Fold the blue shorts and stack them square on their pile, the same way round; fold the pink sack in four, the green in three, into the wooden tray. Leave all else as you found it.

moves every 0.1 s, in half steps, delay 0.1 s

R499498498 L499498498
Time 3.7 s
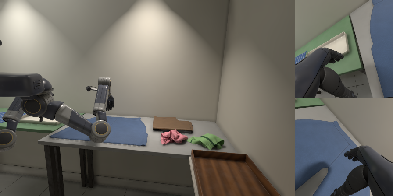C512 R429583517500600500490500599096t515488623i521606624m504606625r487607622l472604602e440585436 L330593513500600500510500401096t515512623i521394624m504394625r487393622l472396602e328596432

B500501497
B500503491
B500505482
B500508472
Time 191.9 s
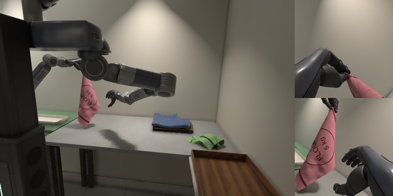C512 R433567523439568541473433570059t515510624i521584625m504583625r487584622l472586609e517525428 L387517549539571559460571442000t514458624i522451625m506452626r487453622l472451609e314560479

hold
hold
hold
hold
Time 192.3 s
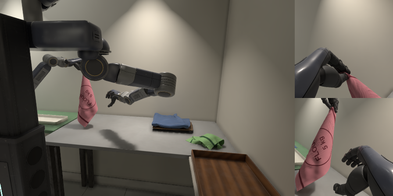C512 R433567523439568541473433570059t515510624i521584625m504583625r487584622l472586609e517525428 L387517549539571559460571442000t514458624i522451625m506452626r487453622l472451609e314560479

hold
hold
hold
hold
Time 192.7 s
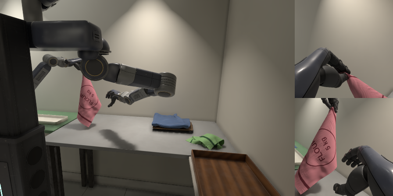C512 R433567523439568541473433570059t515510624i521584625m504583625r487584622l472586609e517525428 L387517549539571559460571442000t514458624i522451625m506452626r487453622l472451609e314560479

hold
hold
hold
hold
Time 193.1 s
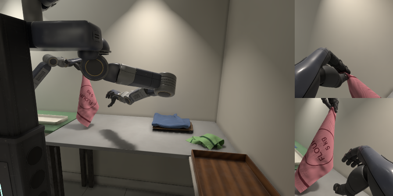C512 R433567523439568541473433570059t515510624i521584625m504583625r487584622l472586609e517525428 L387517549539571559460571442000t514458624i522451625m506452626r487453622l472451609e314560479

hold
hold
hold
hold
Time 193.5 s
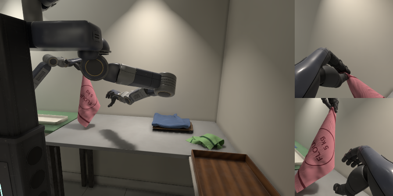C512 R433567523439568541473433570059t515510624i521584625m504583625r487584622l472586609e517525428 L387517549539571559460571442000t514458624i522451625m506452626r487453622l472451609e314560479

hold
hold
hold
hold
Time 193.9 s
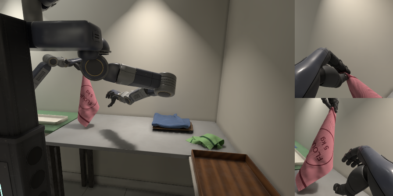C512 R433567523439568541473433570059t515510624i521584625m504583625r487584622l472586609e517525428 L387517549539571559460571442000t514458624i522451625m506452626r487453622l472451609e314560479

hold
hold
hold
hold
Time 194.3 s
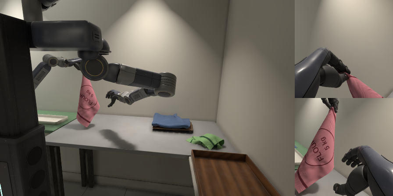C512 R433567523439568541473433570059t515510624i521584625m504583625r487584622l472586609e517525428 L387517549539571559460571442000t514458624i522451625m506452626r487453622l472451609e314560479

hold
hold
hold
hold
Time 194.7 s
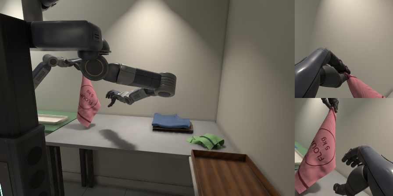C512 R433567523439568541473433570059t515510624i521584625m504583625r487584622l472586609e517525428 L387517549539571559460571442000t514458624i522451625m506452626r487453622l472451609e314560479

hold
hold
hold
hold
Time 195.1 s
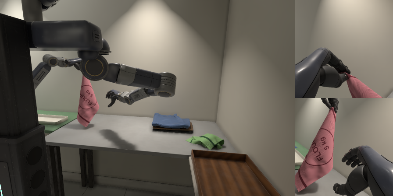C512 R433567523439568541473433570059t515510624i521584625m504583625r487584622l472586609e517525428 L387517549539571559460571442000t514458624i522451625m506452626r487453622l472451609e314560479

hold
hold
hold
hold
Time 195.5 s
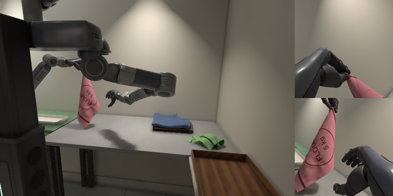C512 R433567523439568541473433570059t515510624i521584625m504583625r487584622l472586609e517525428 L387517549539571559460571442000t514458624i522451625m506452626r487453622l472451609e314560479

hold
hold
hold
hold
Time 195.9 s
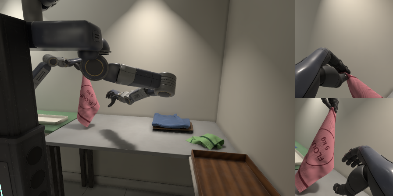C512 R433567523439568541473433570059t515510624i521584625m504583625r487584622l472586609e517525428 L387517549539571559460571442000t514458624i522451625m506452626r487453622l472451609e314560479

hold
hold
hold
hold
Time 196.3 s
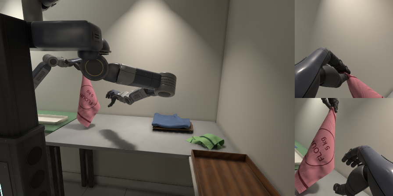C512 R433567523439568541473433570059t515510624i521584625m504583625r487584622l472586609e517525428 L387517549539571559460571442000t514458624i522451625m506452626r487453622l472451609e314560479

hold
hold
hold
hold
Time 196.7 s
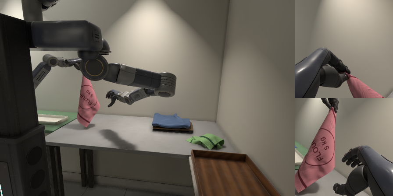C512 R433567523439568541473433570059t515510624i521584625m504583625r487584622l472586609e517525428 L387517549539571559460571442000t514458624i522451625m506452626r487453622l472451609e314560479

hold
hold
hold
hold
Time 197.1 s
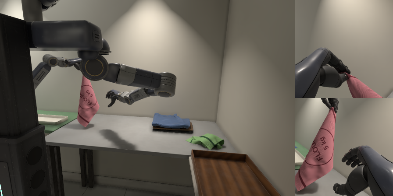C512 R433567523439568541473433570059t515510624i521584625m504583625r487584622l472586609e517525428 L387517549539571559460571442000t514458624i522451625m506452626r487453622l472451609e314560479

hold
hold
hold
hold
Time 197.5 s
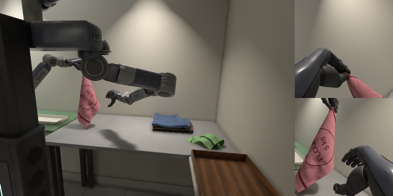C512 R433567523439568541473433570059t515510624i521584625m504583625r487584622l472586609e517525428 L387517549539571559460571442000t514458624i522451625m506452626r487453622l472451609e314560479

hold
hold
hold
hold
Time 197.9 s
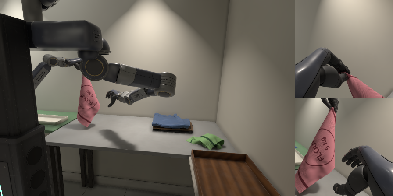C512 R433567523439568541473433570059t515510624i521584625m504583625r487584622l472586609e517525428 L387517549539571559460571442000t514458624i522451625m506452626r487453622l472451609e314560479

hold
hold
hold
hold
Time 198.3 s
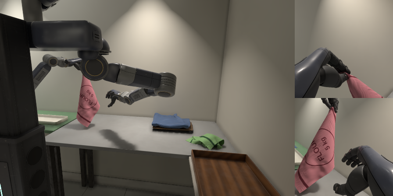C512 R433567523439568541473433570059t515510624i521584625m504583625r487584622l472586609e517525428 L387517549539571559460571442000t514458624i522451625m506452626r487453622l472451609e314560479

hold
hold
hold
hold
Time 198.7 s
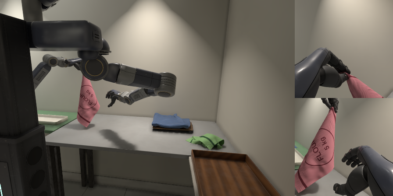C512 R433567523439568541473433570059t515510624i521584625m504583625r487584622l472586609e517525428 L387517549539571559460571442000t514458624i522451625m506452626r487453622l472451609e314560479

hold
hold
hold
hold
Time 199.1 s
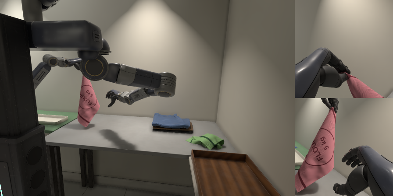C512 R433567523439568541473433570059t515510624i521584625m504583625r487584622l472586609e517525428 L387517549539571559460571442000t514458624i522451625m506452626r487453622l472451609e314560479

hold
hold
hold
hold
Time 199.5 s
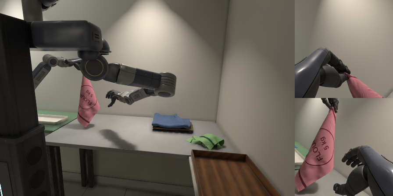C512 R433567523439568541473433570059t515510624i521584625m504583625r487584622l472586609e517525428 L387517549539571559460571442000t514458624i522451625m506452626r487453622l472451609e314560479

hold
hold
hold
hold
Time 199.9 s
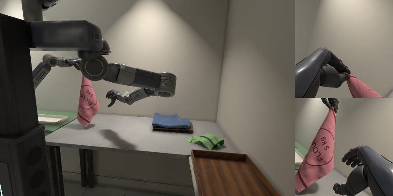C512 R433567523439568541473433570059t515510624i521584625m504583625r487584622l472586609e517525428 L387517549539571559460571442000t514458624i522451625m506452626r487453622l472451609e314560479

hold
hold
R499502498500500503500t500499500m500501500r500501500l500501500 L500498497
R497504500496500505500 L500496497
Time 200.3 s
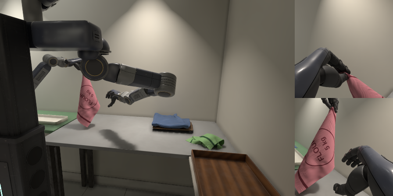C512 R433567523438567541473433570059t515510624i521584625m504584625r487584622l472587609e517526428 L387517549539571559460571442000t514458624i522451625m506452626r487453622l472451609e314560479

R497506500494502509500 L503492498500502500500
R497510500493502510500 L503490498499504498500
R496514501491500514500 L503490498500504497500
R493514500487500517500i500501500 L505490496502504499500
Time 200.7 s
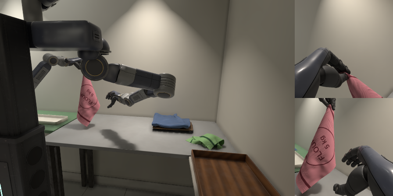C512 R432569523433564537479436574060t515509624i521584625m504584625r487585621l472587609e516527429 L388515549541570558460571443000t514458624i522451625m506452626r487453622l472451609e313559480

R496516501487502517500 L505488496500504500500
R496514501489502518500 L505486496500504500500
R496516501487502517500 L508488497502504499500
R493516500486500518500 L506488498502504499500
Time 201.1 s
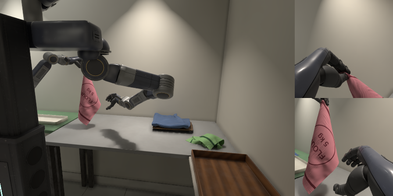C512 R431573524425558532488441580060t515509624i521585625m504584625r487585621l472587609e515528432 L390513548543570557458572444000t514458624i522451625m506452626r487453622l472451609e313557482

R493516500489500518500 L505486496502504499500
R494516499489502518500 L505486496502504499500
R496516501487502517500 L505488496500504500500
R496516501487502517500t500499500m500501500r500501500l501501500 L506488495499506498500
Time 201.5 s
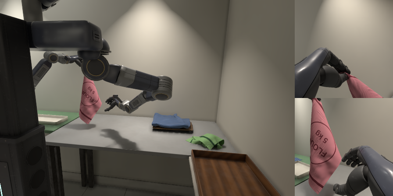C512 R429576524418550527497448585060t515509624i521585625m504584625r487585621l472587609e514530435 L391510548545569556456572446000t514458624i522451625m506452626r487453622l472451609e313555484

R493516500487502517500 L508488497
R493516500487500517500 L506488498502504499500
R494516499489500518500 L505488496502506499500
R494518499489502518500i500501500 L505486496
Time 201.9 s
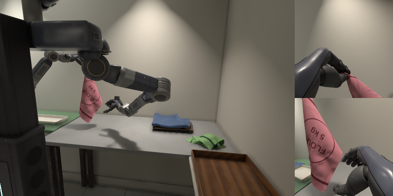C512 R428580524411540523505458591061t515508624i521585625m504585625r487586621l473588609e513533437 L393508548548569554455573448000t514458624i522451625m506452626r487453622l472451609e313554485

R493518500486502518500 L505486496502504499500
R494516502486502518500 L505486496502504499500
R494516499487502517500 L505488496500504500500
R494516499487500517500 L506488498500506500500
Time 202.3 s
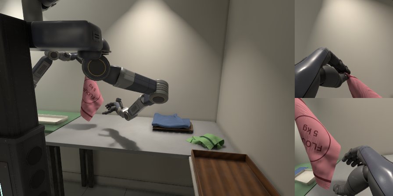C512 R427583525407531521510467594062t515508624i521585625m504585625r487586621l473588609e511536440 L395506548550568553454573450000t514458624i522451625m506452626r487453622l472451609e313551487

R496516501489500518500 L506488498502506499500
R493516500489502518500 L506488495502504499500
R493516500487502517500 L506488495502504499500
R493518500487502517500t500499500m500501500r500501500 L506486495500504500500
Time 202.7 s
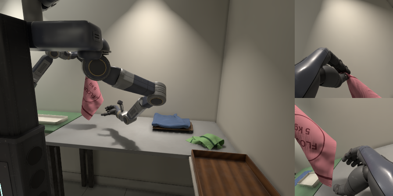C512 R425587525404519519515479597062t515508624i521585625m504585625r487586621l473588609e508539442 L397503547552568552452574452000t514458624i522451625m506452626r487453622l472451609e314550489

R492518499489500518500 L505486496500504500500
R494516499487500517500 L505488496502504499500
R494516499487502517500 L506488498500506497500
R493516500487502517500i500501500l500501500 L506486498
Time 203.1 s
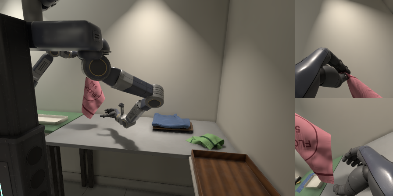C512 R424590525402509518517490598063t515508624i521585625m504586625r487587621l473588609e506542444 L398501547554567550451574454000t514458624i522451625m506452626r487453622l472451609e314548490

R494514499489502515500 L505488496502504499500
R494512499492502513500 L504492495
R496508498494500509500 L502494496500502500500
R496506498495500506500 L500494497500502500500
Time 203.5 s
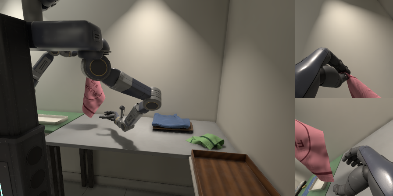C512 R423593525402501519519498598063t515508624i521586625m504586625r487587621l473589609e503545445 L399499547556567549450574455000t514458624i522451625m506452626r487453622l472451609e314546492

L500496497
hold
hold
hold
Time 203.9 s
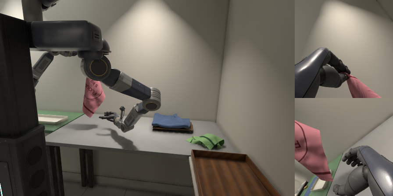C512 R423593526402500519519500598063t515508624i521586625m504586625r487587621l473589609e503545445 L399498547556567549450574456000t514458624i522451625m506452626r487453622l472451609e314546492

hold
hold
L498500497
hold
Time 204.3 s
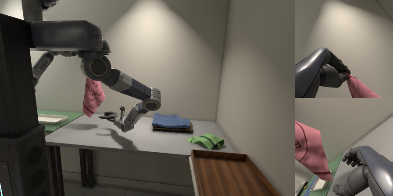C512 R423593526402500519519500598063t515508624i521586625m504586625r487587621l473589609e503545445 L399498547556567549450574456000t514458624i522451625m506452626r487453622l472451609e314546492

hold
hold
hold
hold
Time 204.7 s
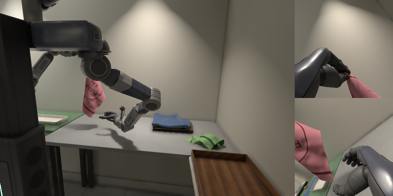C512 R423593526402500519519500598063t515508624i521586625m504586625r487587621l473589609e503545445 L399498547556567549450574456000t514458624i522451625m506452626r487453622l472451609e314546492

hold
hold
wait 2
R493498500l500499500
R487500502500498500500t500501500i500499500r500499500
